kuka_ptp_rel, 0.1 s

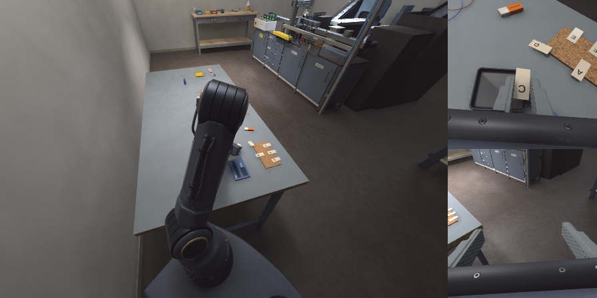R joints 36 -33 -15 133 60 53 73, 323 -333 295, 91 25 -34, 27 -96 2, 110. L joints -20 36 -57 123 131 35 37, 507 358 56, 76 5 -65, 7 -100 0, 22. Torso joints 496. Camera 32 50 659, 52 43 -74, 64 -77 0

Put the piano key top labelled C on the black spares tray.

L: PTP_REL {A1 1.70, A2 0.39, A3 0.34, A4 -0.64, A5 -0.96, A6 0.85, A7 0.29}
L: GRIP(20.4)
